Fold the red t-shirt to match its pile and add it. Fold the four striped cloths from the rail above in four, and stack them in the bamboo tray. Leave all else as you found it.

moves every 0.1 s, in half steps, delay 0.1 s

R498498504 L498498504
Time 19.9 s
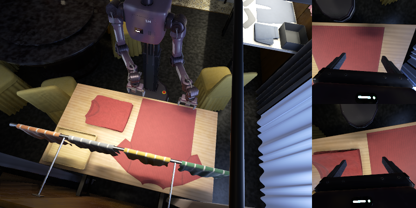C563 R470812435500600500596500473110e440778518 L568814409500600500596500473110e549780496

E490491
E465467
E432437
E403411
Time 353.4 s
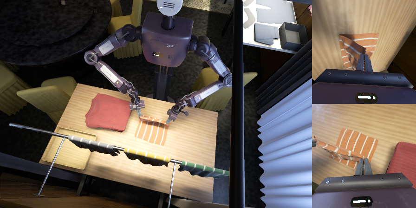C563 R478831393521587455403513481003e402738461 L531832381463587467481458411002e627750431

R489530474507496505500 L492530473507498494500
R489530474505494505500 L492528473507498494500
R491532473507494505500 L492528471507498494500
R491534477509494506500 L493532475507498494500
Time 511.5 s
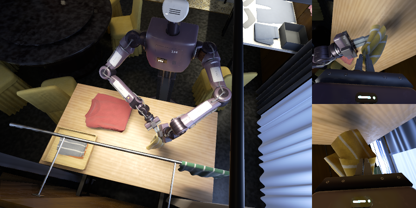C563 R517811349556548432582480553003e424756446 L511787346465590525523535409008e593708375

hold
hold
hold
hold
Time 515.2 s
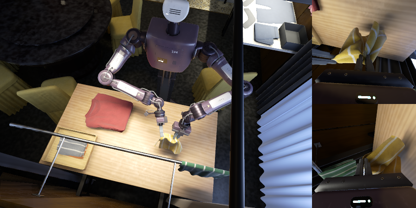C563 R517783339512552416503585553003e429738421 L539789338472589465595521477008e627714390

L502500502
hold
hold
hold
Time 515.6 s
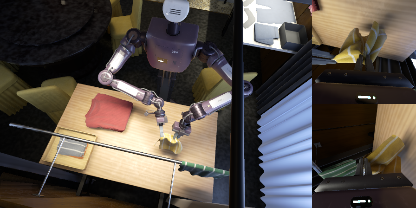C563 R517783339512552416503585553003e429738421 L539790338472589465595521477008e627714390

hold
hold
hold
hold
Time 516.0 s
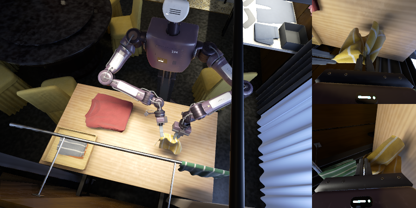C563 R517783339512552416503585553003e429738421 L539790338472589465595521477008e627714390

hold
hold
hold
hold
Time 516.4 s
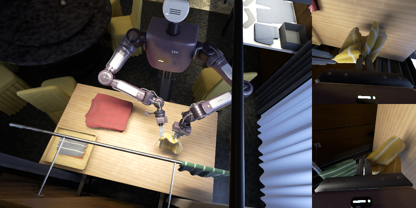C563 R517783339512552416503585553003e429738421 L539790338472589465595521477008e627714390

hold
hold
hold
R522508495500496500500 L524510497
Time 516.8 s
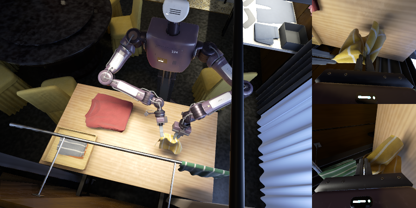C563 R517783339512552416503585553003e429738421 L539790338472589465595521477008e627714390

R545520488500492500500 L547522490
R555524488502490498500 L556526486
R555522488502488498500 L558526486
R553522489500488498500 L559524487
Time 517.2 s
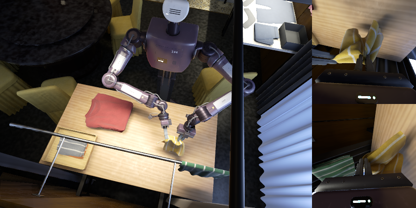C563 R527787336517553417501584554003e435740418 L548794335472589465595521477008e632715394

R551522489500488498500 L555524488
R551522489502488498500 L552524487
R549524492502490500500e543506483 L551526489
R540528496502492500500 L543530493e510496510
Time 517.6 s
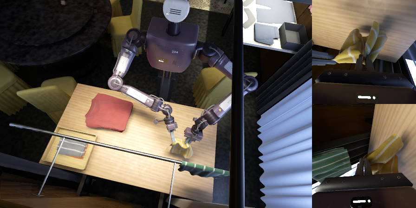C563 R539793333525553419497584554003e443742414 L561800332472589465595521476008e637716399

R529532502502492498500 L533534499e503504505
R524534505503494497500 L527534500e503508505
R521536504503494497500 L525536503
R523536503503494497500 L525536503
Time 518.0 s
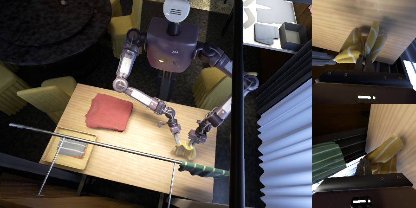C563 R546801332529555422495583556003e450744412 L568808331471589465595521476008e639716402

R522536508504496499500 L524536505
R511536524504498499500 L515538521502500500500
R499536543506502499500 L502538540504502499500
R490536551506504501500 L494536550503502497500
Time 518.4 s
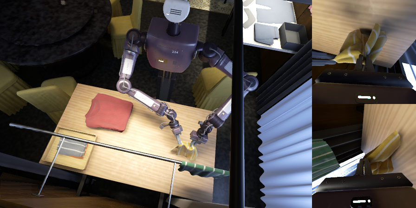C563 R550809335531557424494581558003e455747413 L572816334471590467595522476008e640718404

R491536553506504501500 L492536551503500497500
R490532549506504499500 L490532547
R488526548504504499500 L490528547502500500500
R485524546504506501500 L490526547504502499500
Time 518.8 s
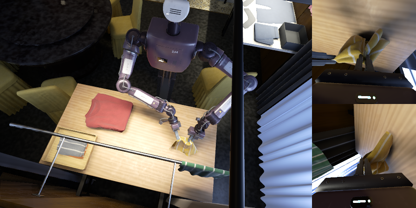C563 R548817346529561426496578562003e454750416 L570824344472591469595521477008e641721405

R487524546504506501500 L489524545
R487524546504504499500 L487524546502500498500
R485522546504504499500e493504506 L485524546503500497500e492508493
R479522543504504501500 L479522543
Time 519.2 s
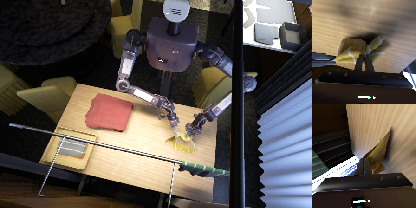C563 R546823356526563427498576565003e452753419 L568830354472592471595521477008e641723407

R474520540502504500500 L475522536502502498500
R472522541502506500500 L473522536
R470522541504506499500 L473520536503500497500
R472520541504504499500 L473520536503500497500
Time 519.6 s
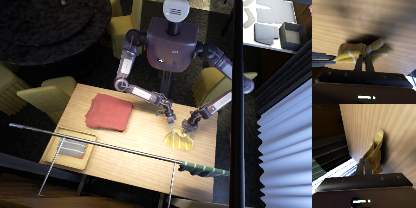C563 R540828364523565428501574567003e449753420 L562835363473593473595521476008e639726405

R470520539502504500500 L471522535
R462522533502506500500 L464524532502500498500
R457526530502506500500 L459526527503500495500
R455528528502506500500 L456526524e460528474
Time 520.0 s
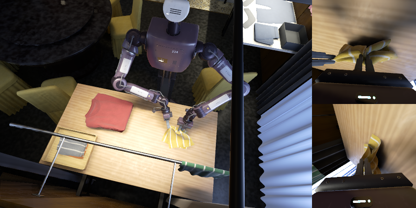C563 R533833372521567428504573569003e445754423 L555840370475593475595520477008e635731403

R455526528504506499500 L454526522502498498500
R453526528504506501500 L454524524502498498500
R455528530502506502500e484498510 L456526524502500498500
R457528528502506500500 L458524521503500497500
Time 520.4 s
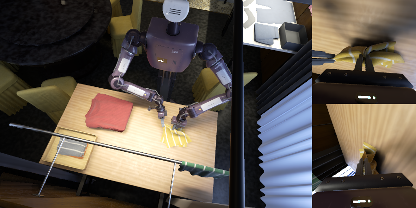C563 R523840378517569429506571570003e440754426 L545846374477594477596518478008e627737398

R460526523502504500500 L461522517503498495500
R459526521502504500500 L462522514503498495500
R459526521504504499500 L460522515503500495500
R459526521504504499500 L461522517503500495500e450522486
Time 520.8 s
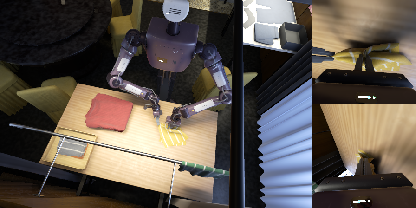C563 R514846383515570430509569571003e437754428 L536852378480596479596516479008e618744396

R459528521502506500500e480512531 L461522517503500495500
R464530524502506498500e485516534 L464520514503500495500
R468530523502504498500e491510524 L468520515501500496500
R468530523502504500500e491512526 L470520515501500496500
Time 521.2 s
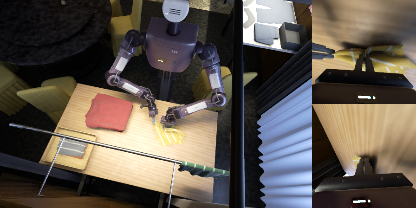C563 R506853387513571431513568572003e433756434 L528857381483597481597513479008e607749394

R472530522502506498500e491516535 L472520514501500496500
R483518514e495510524 L483512508
L495502503
hold
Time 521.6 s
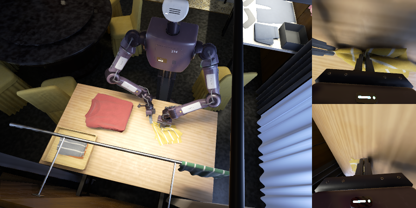C563 R501858391512572431516567573003e432759440 L523861383486597482597511479008e600753394

hold
hold
hold
hold
hold
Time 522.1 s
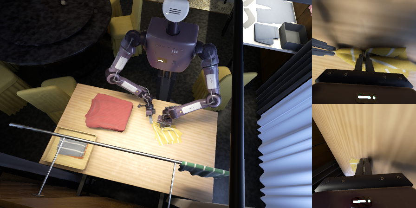C563 R501858390512572431516567573003e432759440 L523860383485597482597511479008e600753394

hold
L500498502500500500510
L500496502500500500516
R500498502 L500494500
L502490500500500500515
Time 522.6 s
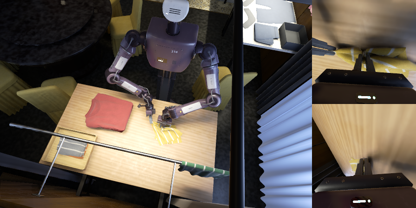C563 R501858390512572431516567573003e432759440 L523860383485597482597511479019e600753394

L504474501
L506458501
L508446500
L511442502500502500500
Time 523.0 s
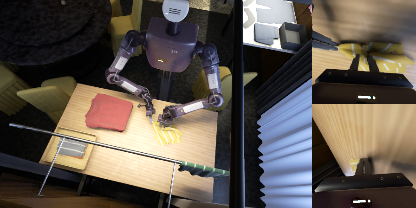C563 R501858390512572431516567573003e432759440 L524853382485597482597511479026e603751394

L511460502498510498500
L511484502497518497503
L509494504497522497500e504484489
L509494502498524498500e504482489
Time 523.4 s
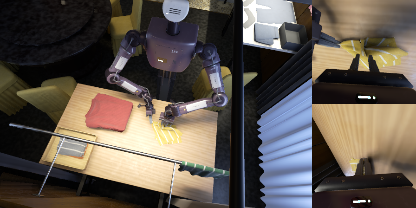C563 R501858390512572431516567573003e432759440 L526846383485597482595509470026e607747393

L511494502498524498500
L511494504497522497503
L509494506497522497500
R500498502 L509494504498522498500
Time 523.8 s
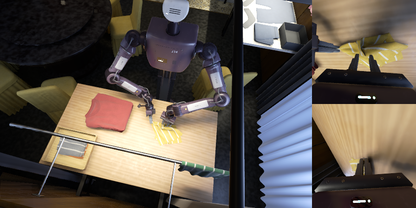C563 R501858390512572431516567573003e432759440 L528845383484597483588507453030e609744391

L511494502498522498500
L511496502498524498500
L511496504498524498500
L511496504495522497500
